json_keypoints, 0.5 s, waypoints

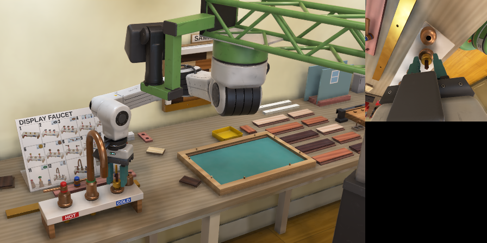R 643 155 904, 0 0 -100, -90 -44 0, 36. Base. Camera -320 948 1670, 60 -68 -41, -74 -67 3
{"arm": {"points": [643.0, 154.6, 1023.8, 668.3, 167.1, 903.9, 618.4, 142.3, 903.7]}, "base": [0.0, 0.0, 0.000]}

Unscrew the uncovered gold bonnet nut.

{"arm": {"points": [643.1, 154.8, 1023.8, 652.5, 158.7, 903.8, 634.2, 150.8, 903.7]}}
